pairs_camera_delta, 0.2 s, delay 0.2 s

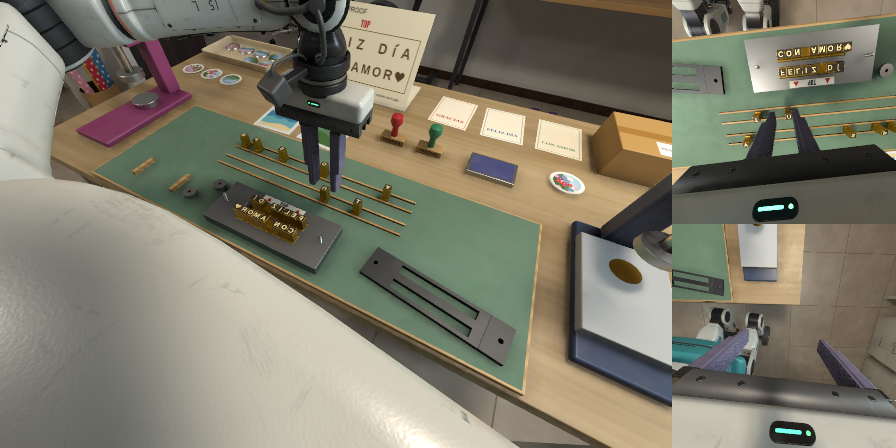R 390 166 48, 0 60 80, 82 46 -35, 128. L -19 -78 482, -1 60 80, -90 -35 25, 30. Base. Head 35 53. Camera 1178, 0 -60 -80

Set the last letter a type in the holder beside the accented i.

R: position x=+0 y=+0 z=+0 | L: position x=+47 y=-5 z=+3 rotation rx=+0.5 ry=-23.3 rz=-31.2 | base forward=+0 left=+0 turn_left=+0.0
